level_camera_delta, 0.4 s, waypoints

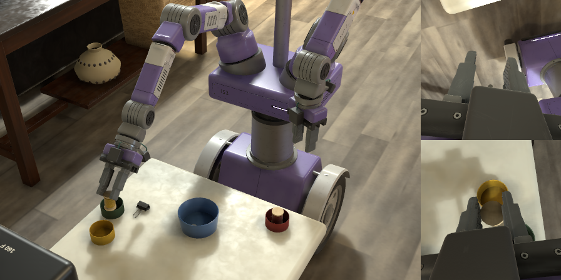R -290 948 1051, -35 63 -70, -90 0 44, 30. L 224 857 1134, 0 100 0, -55 0 84, 38. Camera 1059, -1 60 80, 100 2 0

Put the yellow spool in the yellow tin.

R487507470498500501491 L500500500
